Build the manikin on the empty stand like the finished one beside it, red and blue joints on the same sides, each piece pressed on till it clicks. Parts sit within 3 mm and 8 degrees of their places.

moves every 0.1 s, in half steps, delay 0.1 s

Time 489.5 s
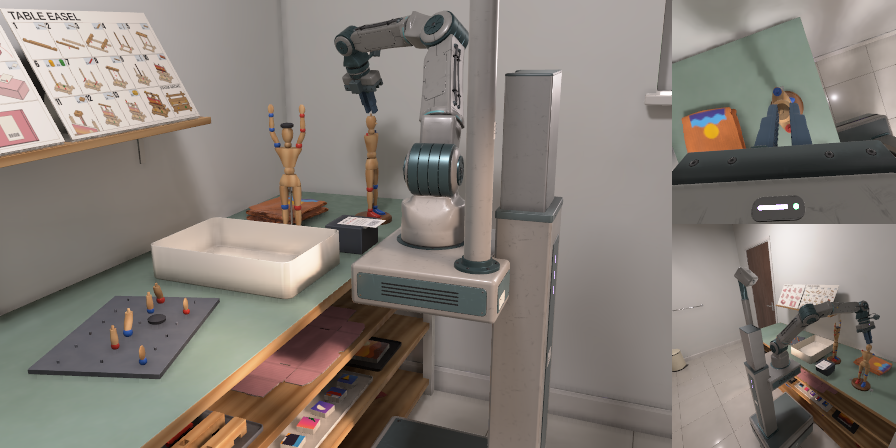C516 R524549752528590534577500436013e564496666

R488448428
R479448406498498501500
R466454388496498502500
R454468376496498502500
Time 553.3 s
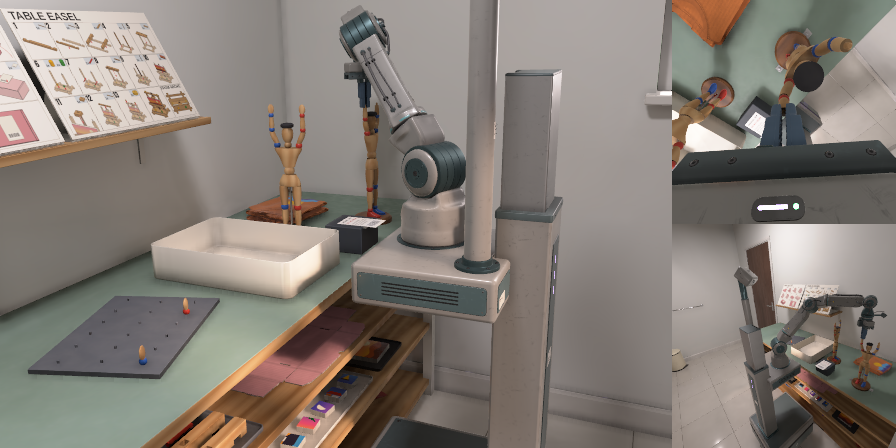C516 R518545743500600500594500533005e513495656

R501528502
hold
R500512504
R502502504
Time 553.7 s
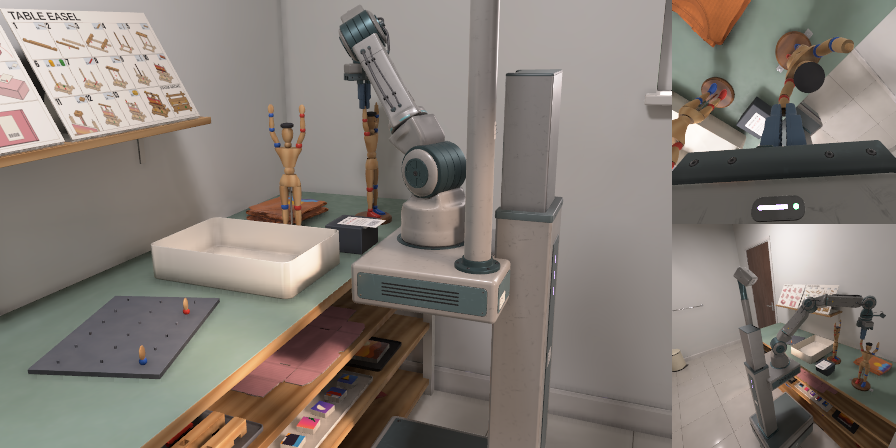C516 R518545742500600501594500533005e513494655

R502500504
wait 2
R500500500500500500510
R500500500500500500508
hold
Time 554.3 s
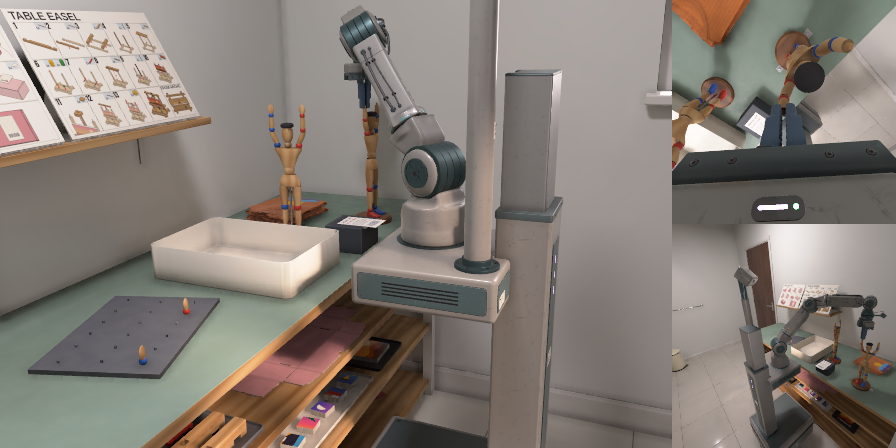C516 R518545743500600500594500533005e513495655

hold
hold
hold
R500498500
R500492500
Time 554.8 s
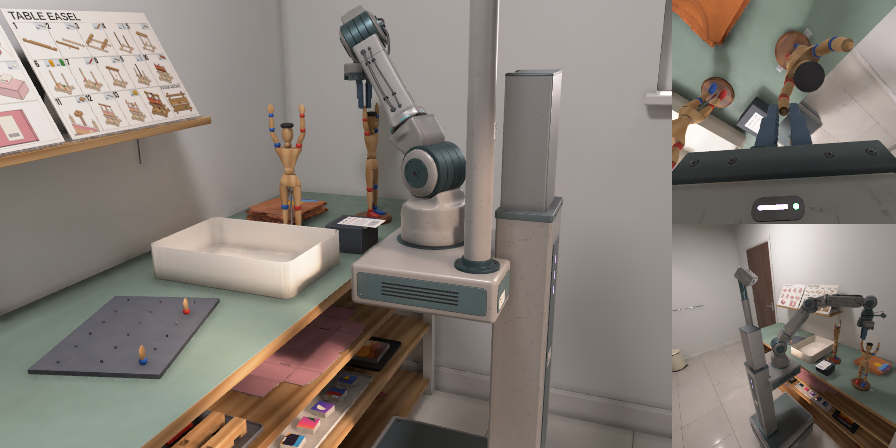C516 R518545743500600500594500533013e513495655

R498484496
R490476480
R482472462
R470478437e488466437
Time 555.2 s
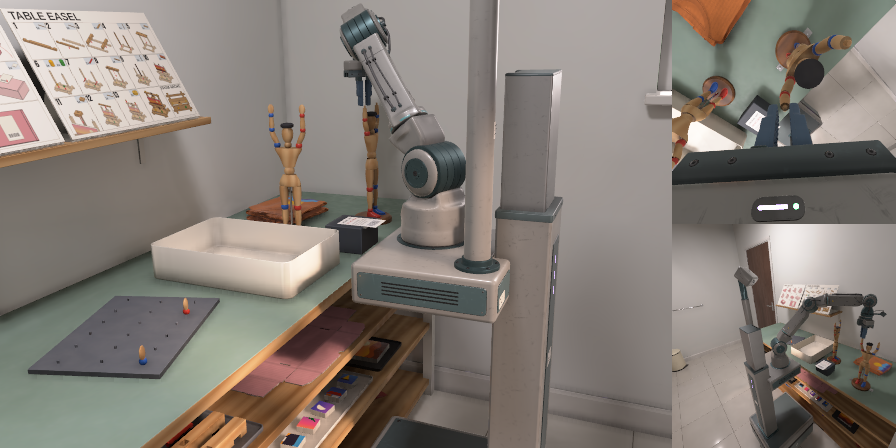C516 R517542742500600500594500533013e514493654

R458490418
R448502396500502500500
R444510383502504499500
R440516376503504501500
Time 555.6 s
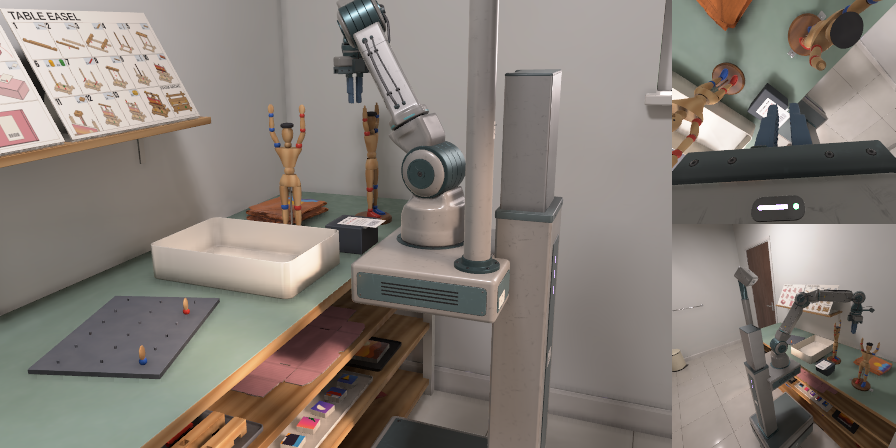C516 R509540725500600501595500532013e512485637

R438522376501506502500
R441526377500506500500
R439530378502506499500
R438532376504508500500
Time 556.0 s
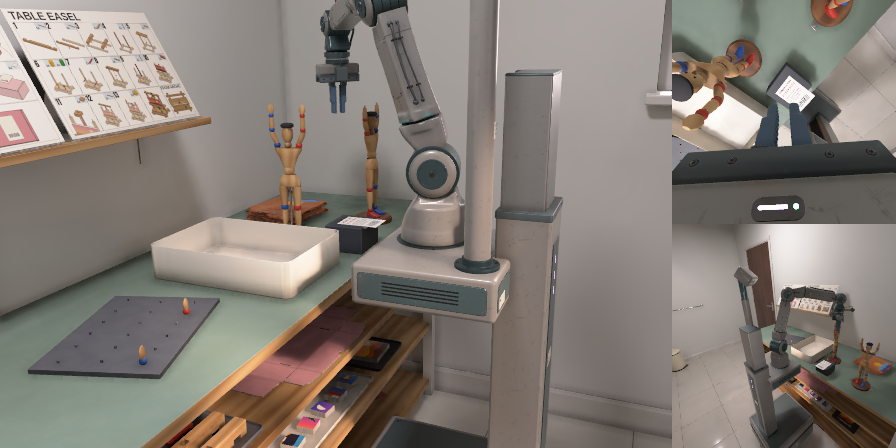C516 R496545700499600502596500529013e524475615

R438532376504510503500
R440534380504510503500
R440536380503510501500
R439538378504512500500
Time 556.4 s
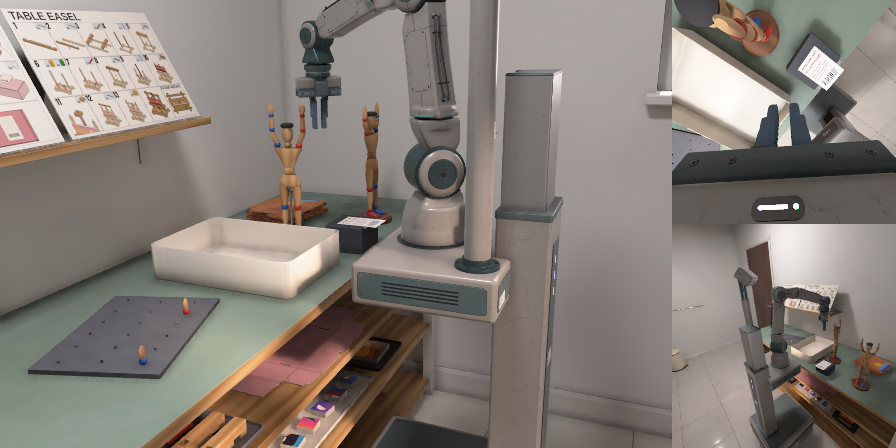C516 R483552674499600506597500523013e543471610

R440538380504512500509
R443540381504510503500
R443542381504510503500
R443542381504512500500
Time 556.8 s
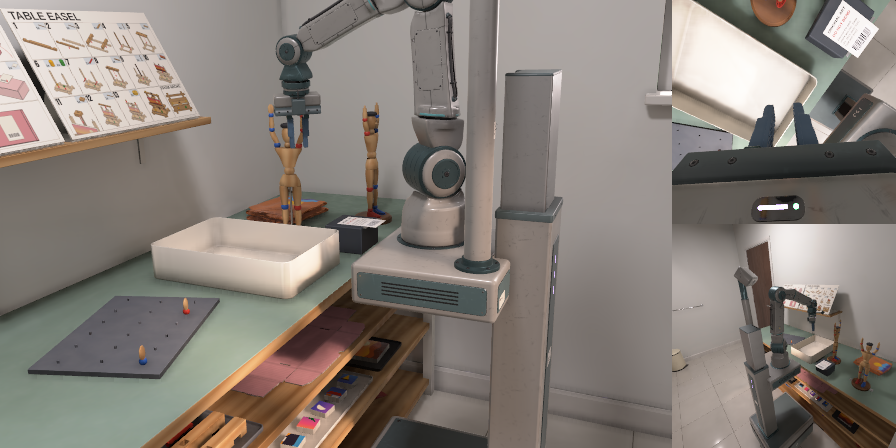C516 R471560649499600509599500515022e546471609

R440542380504512500500
R441544382503510501500
R442544384503510501500
R442544384504510503500e433516439
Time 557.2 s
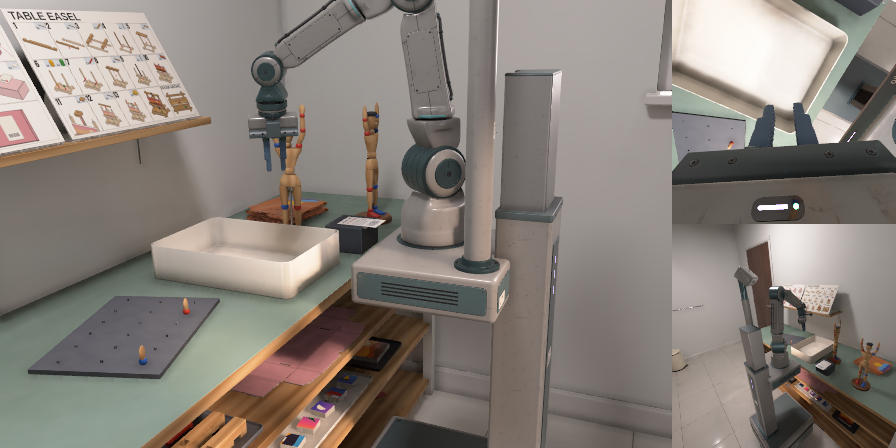C516 R458569624500599513600499508022e536471603

R441546382505510502500e430522429
R443546381504510500500
R442548384504510500500
R441548386503510501500
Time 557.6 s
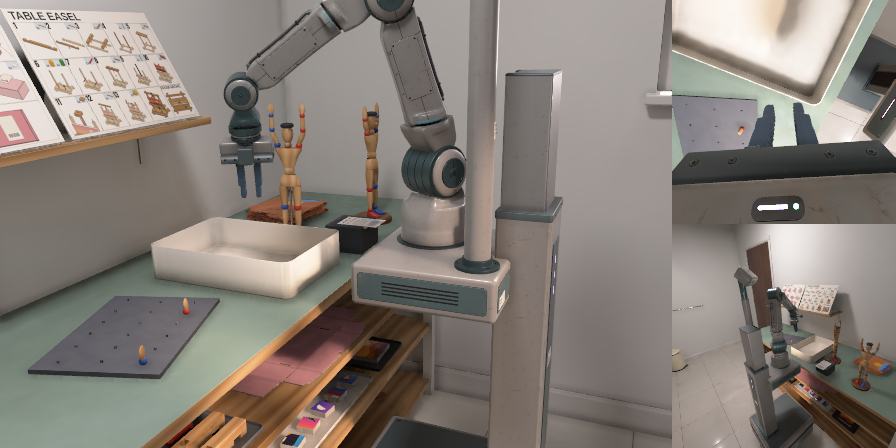C516 R446579599500599517600500500022e521476589

R442548384503510501500
R443550385504510500500
R443552385504510500500
R445552385503510501500
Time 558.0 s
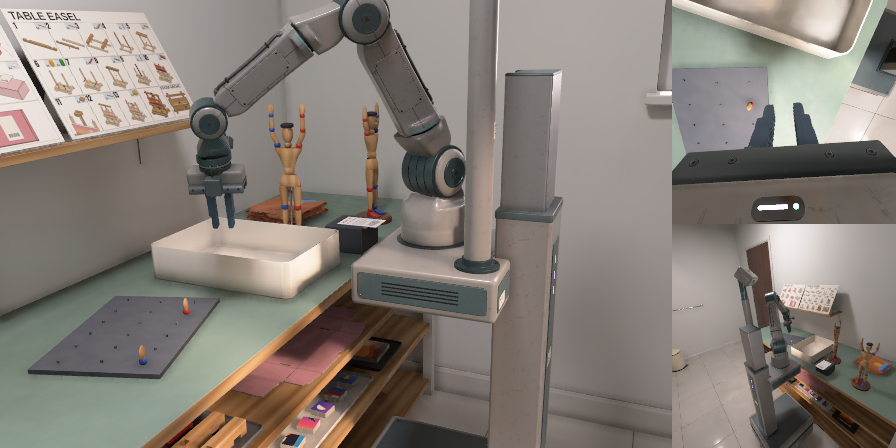C516 R433589575502598520600499493022e507486573

R443552385503508501500
R443554385503506501500
R443558385503506501500
R443558390503506501500
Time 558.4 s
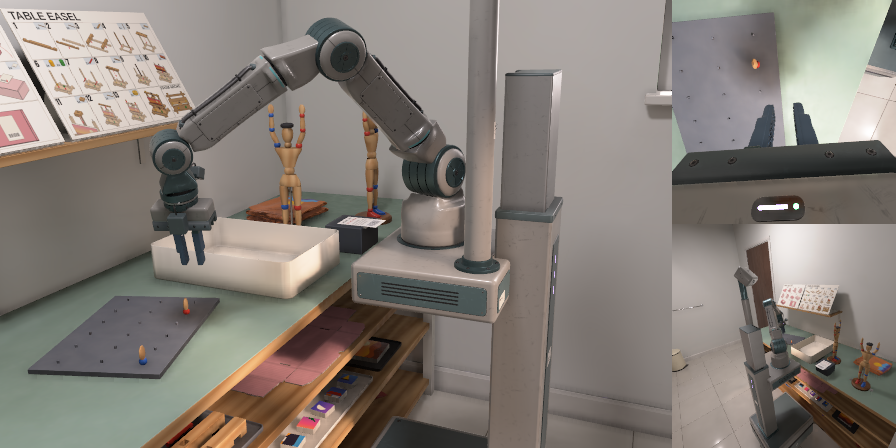C516 R422600550504597523599499486022e495502557

R446560393
R451558403
R456554417
R464548435500502500500
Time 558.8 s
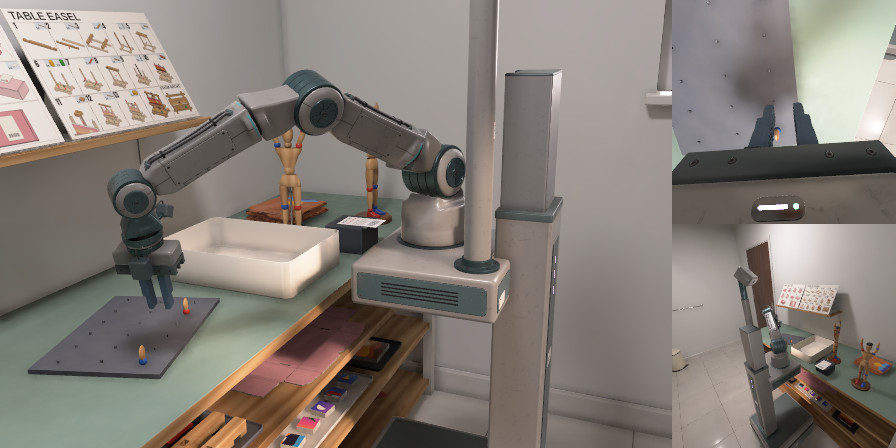C516 R411612527504597524599500484022e484525546

R474542455
R483532475
R492520488
R496510497
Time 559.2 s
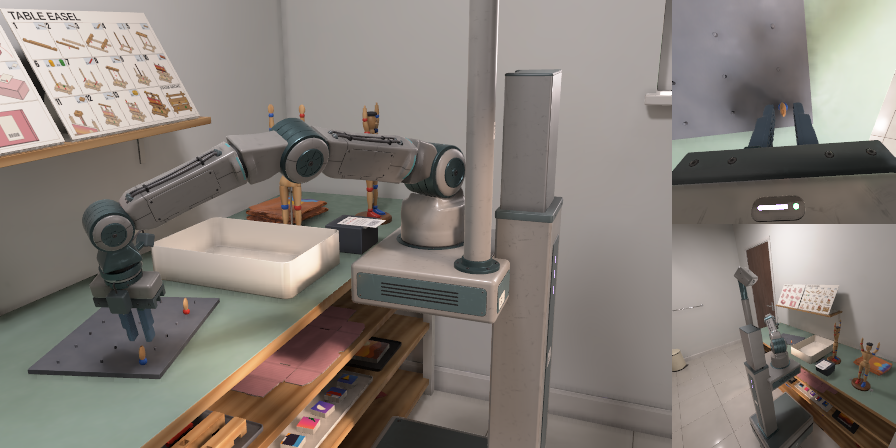C516 R405621516505597524598499483022e477545544

hold
hold
hold
hold
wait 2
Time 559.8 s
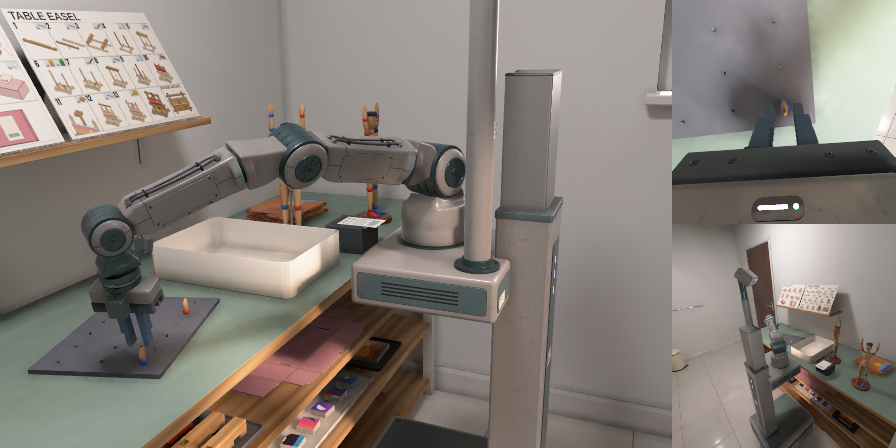C516 R405623516505597524598500483022e477546544

R498500501
hold
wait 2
R502510499500498500500
R502524499
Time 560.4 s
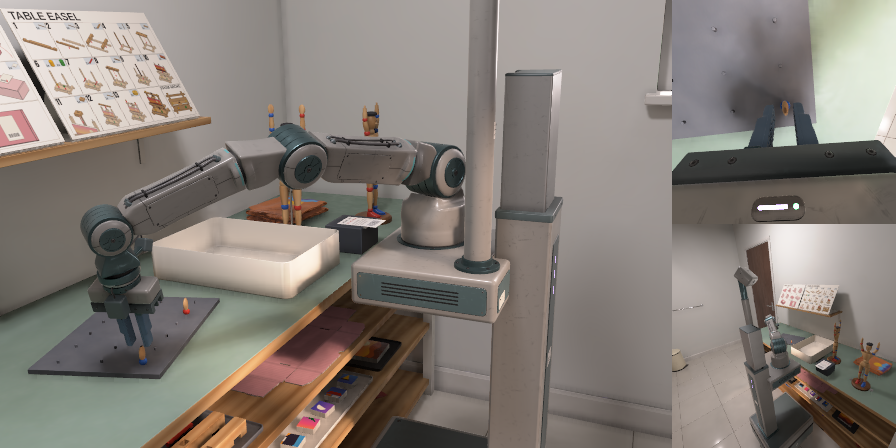C516 R404623516505597524598500483022e476546544

R502534499
R500534500
R501522502
hold
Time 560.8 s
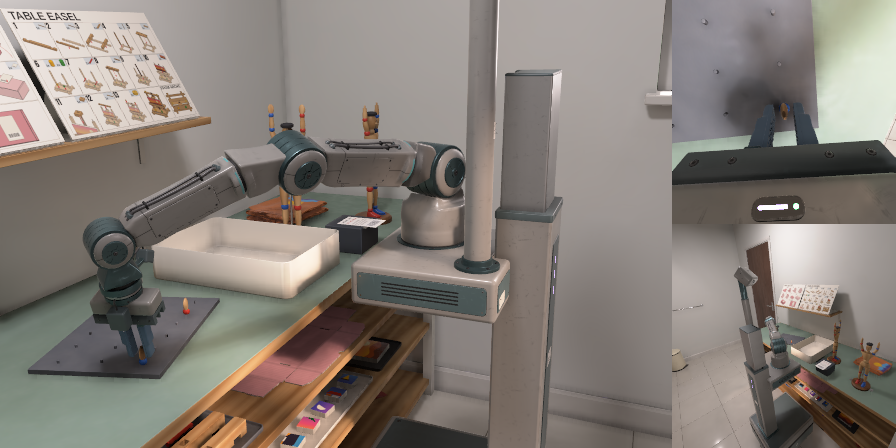C516 R404629516504597524599500483022e476550543

hold
hold
R500500500498498501478
hold
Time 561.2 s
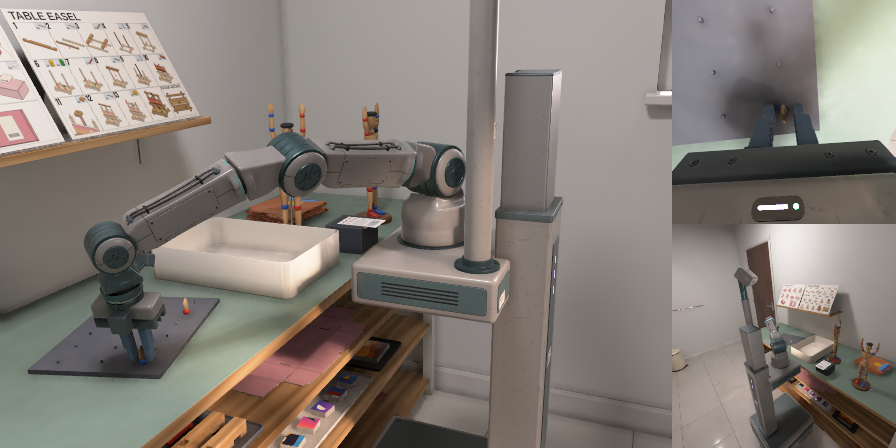C516 R405630516504597524599500483022e476550543

R500500500500500500500
R500500500
hold
hold
